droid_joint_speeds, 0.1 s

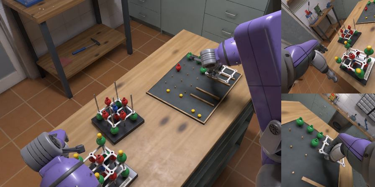R joints 81 95 -84 105 52 -87 127, 300 -601 66, -1 -5 -100, -30 -95 5, 2, tips 15 39 124, 24 55 126, 6 55 125, -10 41 59. L joints 102 25 -44 61 75 -86 -24, 645 131 277, 0 0 -100, -62 79 0, 96, tips 15 12 123, 21 -106 124, 4 -106 125, -13 -107 122. Torso joints 459. Base. Camera 246 419 978, 28 -63 -73, -93 -35 -6

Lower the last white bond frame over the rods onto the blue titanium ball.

[0.17, -0.16, 0.34, 0.21, -0.07, -0.33, -0.42, 1.00, 0.000, 0.000, 0.000, 0.000, 0.000, 0.000, 0.000, 0.000, 0.000, 0.000, 0.003, -0.019, 0.00, 0.00, 0.00, -0.01, 0.00, 0.00, 0.00, 0.00, 0.000, 0.000, 0.000, 0.000, 0.000, 0.000, 0.000, 0.000, 0.000, 0.000, 0.000, 0.000, 0.000, 0.000, 0.000, 0.00]
